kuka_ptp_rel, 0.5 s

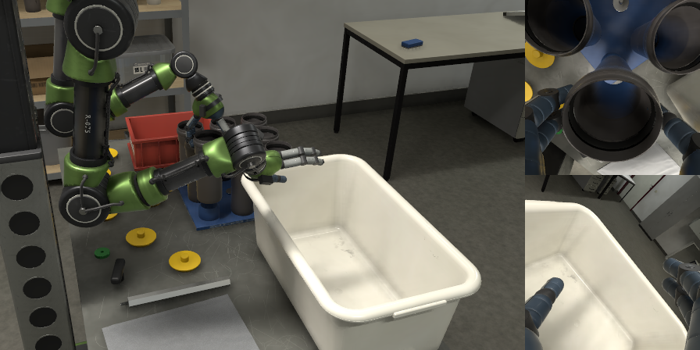R joints 15 -16 131 39 -94 6, 502 -195 347, 90 24 -36, 43 -56 71, 108, tips 0 -63 145, 12 62 147, -12 62 147. L joints -4 -17 133 24 -83 146, 380 151 259, -1 -1 -100, 74 -67 0, 75, tips 0 47 145, 12 -46 147, -12 -45 147. Torso joints 715. Base. Camera -37 -1298 1038, 32 80 -50, 93 -35 4

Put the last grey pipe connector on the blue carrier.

R: GRIP(107.8)
L: PTP_REL {A1 -0.14, A2 0.04, A3 -0.33, A4 -0.06, A5 0.33, A6 0.00}
L: GRIP(60.1)
